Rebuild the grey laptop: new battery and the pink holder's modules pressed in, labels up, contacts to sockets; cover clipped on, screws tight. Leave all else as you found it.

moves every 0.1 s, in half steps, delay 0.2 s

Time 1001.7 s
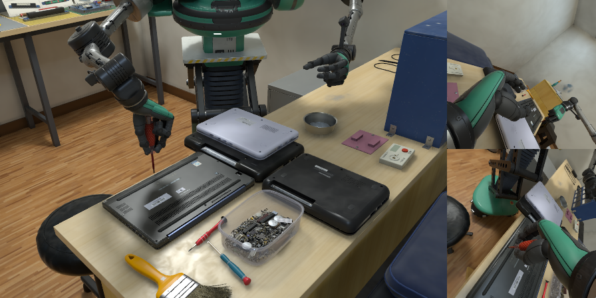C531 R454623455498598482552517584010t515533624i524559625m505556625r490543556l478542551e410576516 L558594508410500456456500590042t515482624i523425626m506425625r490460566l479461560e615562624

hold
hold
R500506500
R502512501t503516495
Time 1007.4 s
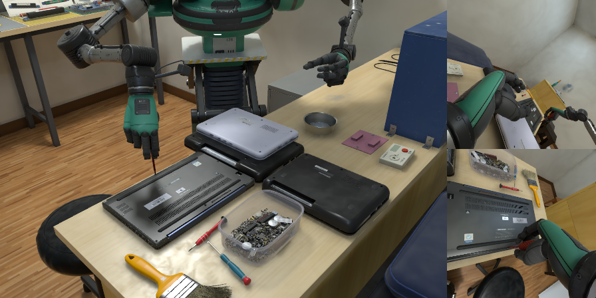C531 R454624454493598517508518402010t515533624i523558625m505556625r490543556l478542551e396582531 L558594509410500456456500590042t515482624i523425626m506425625r490460566l479461560e615562624

R494504501500582500500
R496504502500572500500
R499504502500558500500
R499504502502534501500
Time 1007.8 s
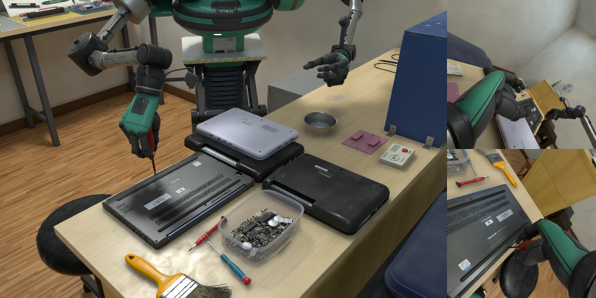C531 R453624454504598519453518414010t515533624i523558625m505556625r490543556l478542551e403587527 L558594509410500456456500590042t515482624i523425626m506425625r490460566l479461560e615562624

hold
hold
R500496500499500502500
R500488500499494502500
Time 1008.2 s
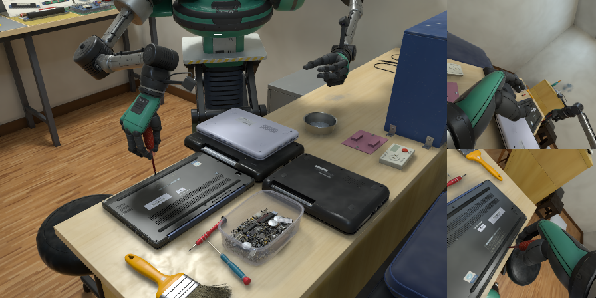C531 R453624454507598518436518425010t515533624i523558625m505556625r490543556l478542551e408589525 L558594509410500456456500590042t515482624i523425626m506425625r490460566l479461560e615562624

R501488498500458500500
R504494498500418500500
R504498501500398500500e446470526
R506498502500394500500
